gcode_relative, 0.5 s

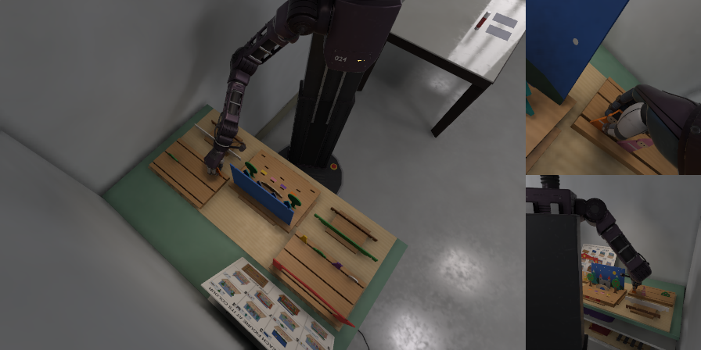R 372 -431 919, 5 -2 -100, 85 -52 5, 11, tips 13 28 105, 20 50 106, 5 52 105, -8 34 55, -18 32 50. Base. Camera 846 -175 1953, -42 -6 -90, -14 99 0

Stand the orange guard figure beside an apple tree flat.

G91 G1 X0.3 Y0.3 Z-7.0 A-0.3 B0.3 C0.1 S0.0
M100 (thumb) -0.4 2.7 -0.7
M100 (index) -0.5 -4.3 -0.3
M100 (middle) 0.0 -8.1 0.2
